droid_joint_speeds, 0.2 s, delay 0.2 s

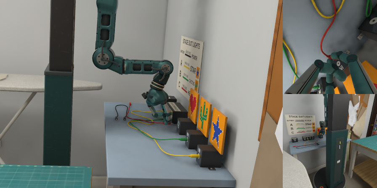R joints 10 -9 102 -3 -112 -8, 336 -45 41, 36 -2 -93, 93 -5 36, 19, tips 0 29 104, 10 6 149, -11 6 150. Torso joints 812. Base. Camera -55 -1554 491, 18 96 -21, 98 -17 7

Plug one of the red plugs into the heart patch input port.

[0.16, 0.06, -0.09, -0.07, 0.04, -0.21, 0.97, 0.000, 0.000, 0.000, 0.000, 0.000, 0.000, 0.000, 0.000, 0.000, 0.000, 0.000, 0.000, 0.00]
